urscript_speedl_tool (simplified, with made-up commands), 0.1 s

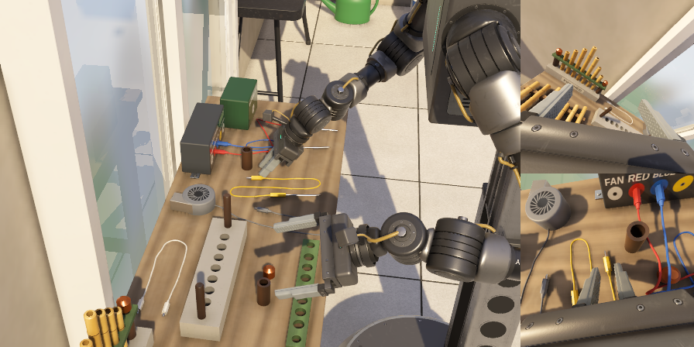R 15 1183 1526, -57 82 0, 0 0 100, 25. L 40 868 871, -93 34 12, -1 -35 93, 110. Base. Camera 1221, 0 62 79, 100 0 0

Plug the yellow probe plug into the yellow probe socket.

right: speedl(in_tool([0.001, -0.001, 0.063, 0.00, 0.00, 0.00]), a=5)
right: rq_move(198)
left: speedl(in_tool([0.000, 0.000, 0.000, 0.00, 0.00, 0.00]), a=5)
left: rq_move(0)
set_base([0.000, 0.000, 0.00])
